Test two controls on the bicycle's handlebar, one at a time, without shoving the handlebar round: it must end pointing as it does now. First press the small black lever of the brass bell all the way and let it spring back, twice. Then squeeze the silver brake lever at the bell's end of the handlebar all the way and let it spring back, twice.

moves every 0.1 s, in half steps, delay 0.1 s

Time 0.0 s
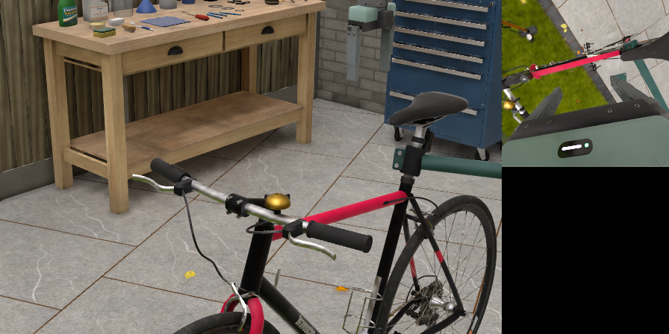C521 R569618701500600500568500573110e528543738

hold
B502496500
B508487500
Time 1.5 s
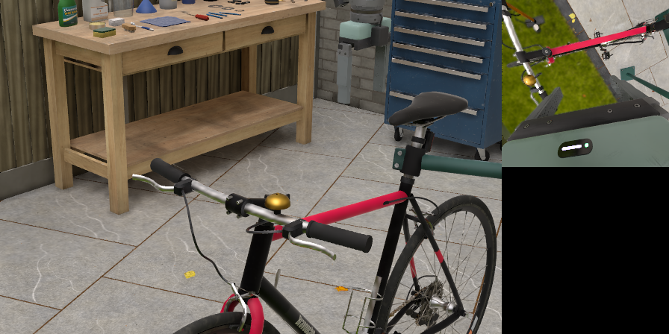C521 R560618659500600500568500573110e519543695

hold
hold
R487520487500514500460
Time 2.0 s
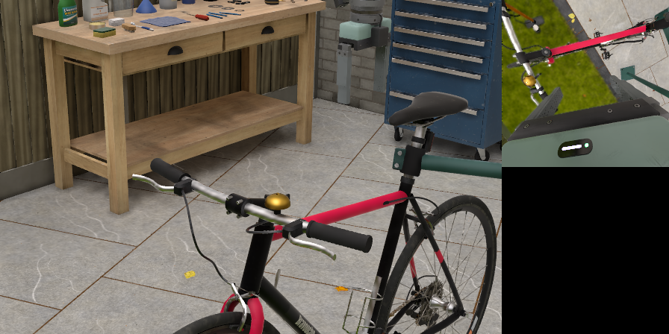C521 R558621657500600500573500569110e518546694

R454568453500544500500
R450572452498546500500
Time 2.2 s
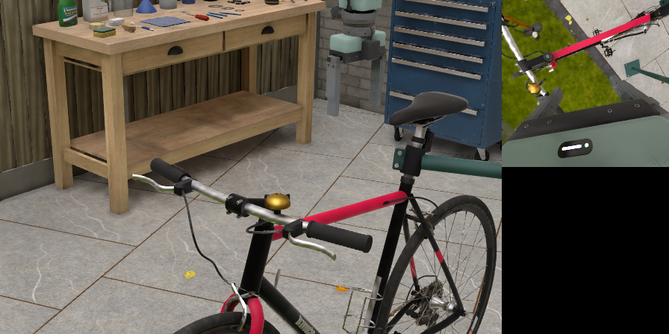C521 R553628653500600501582500557110e515551691

R452566455498546498500
R459556467500542498500
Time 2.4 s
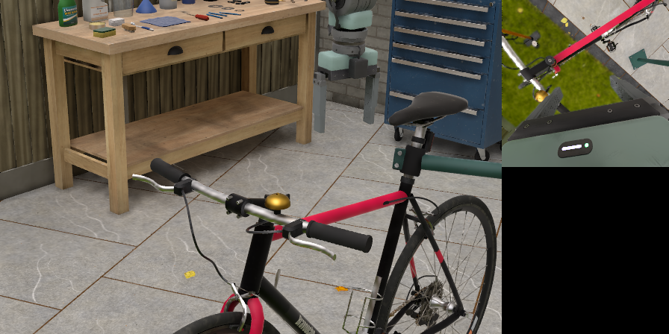C521 R548636648500600500591500542106e513557689

R472538478500534500460
R487518487498520500460
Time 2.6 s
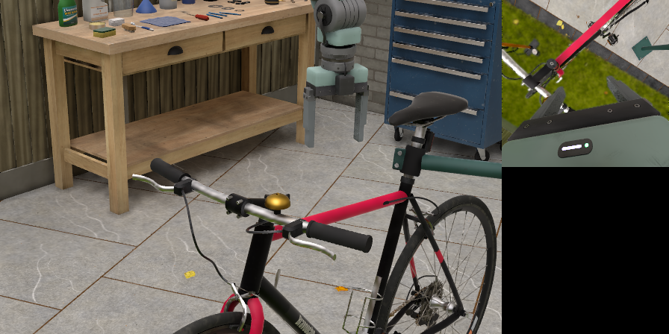C521 R544641645500600501596500528088e511560687

R496506494498506500460
R500500500498500500460
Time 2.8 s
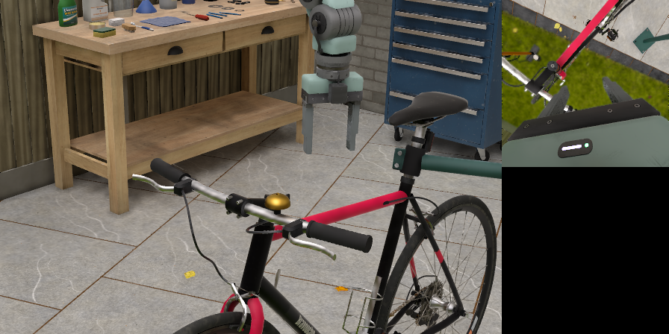C521 R543643644500600500597500522070e510560687

R500500500500500500460
R500500500500500500460
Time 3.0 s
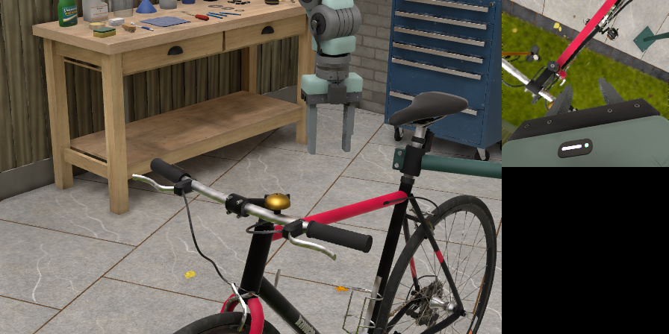C521 R543643644500600500597500523052e510560687

R500500498500500500460
R500500500500500500462
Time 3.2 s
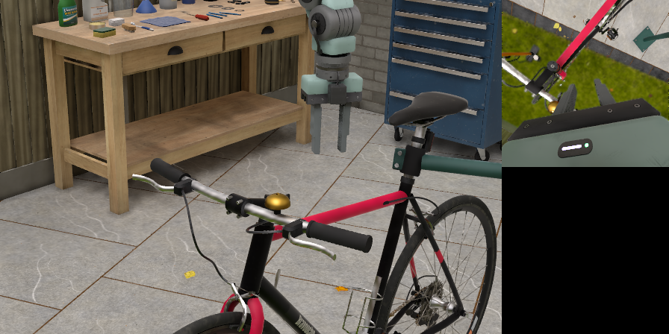C521 R543643644500600500597500522034e510560687

hold
hold
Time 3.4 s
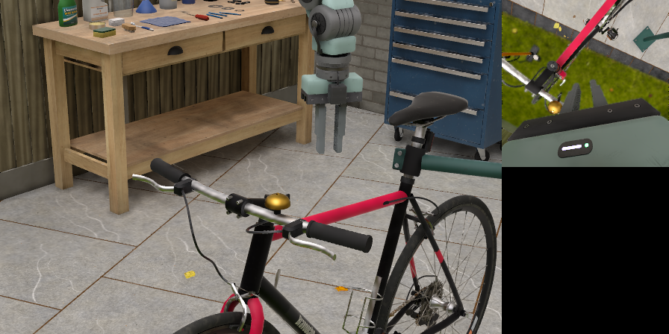C521 R543643644500600500597500522016e510560687

hold
hold
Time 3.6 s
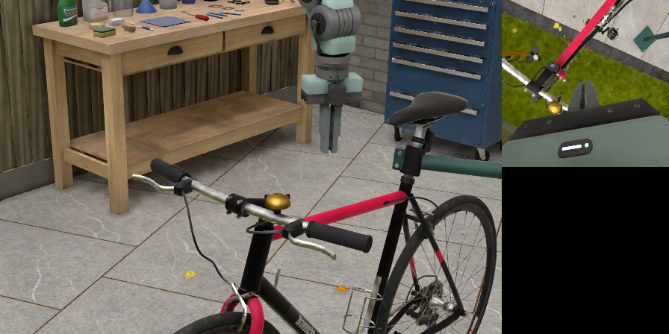C521 R543643644500600500597500522000e510560687

R481504491
R459512483
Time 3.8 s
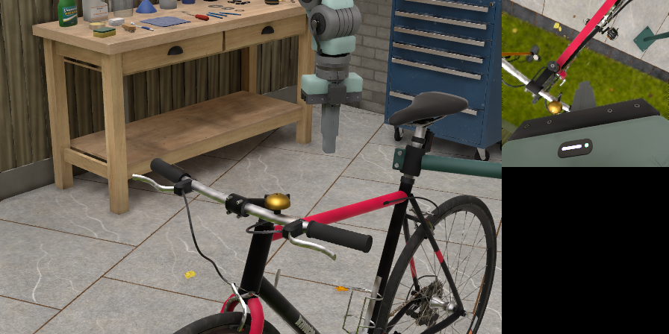C521 R543643644500600500597500522000e510561687

R440522478
R434532475500498500500
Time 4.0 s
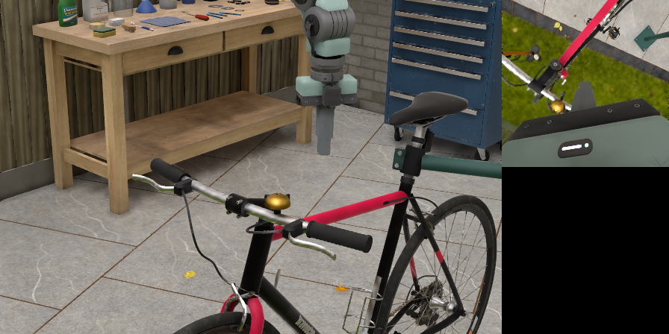C521 R537645641500600500597500522000e506562686

R434546475
R440558476
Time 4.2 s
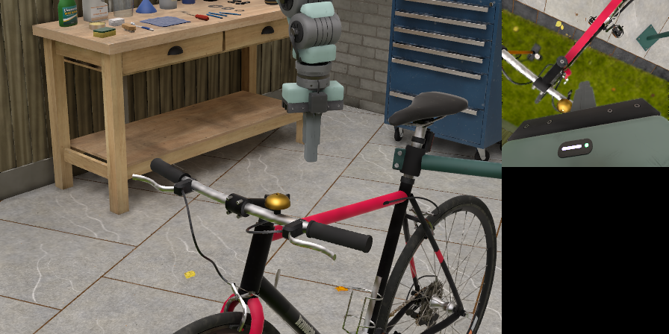C521 R530648638500600500597500523000e502564685

R456564481
R473562486
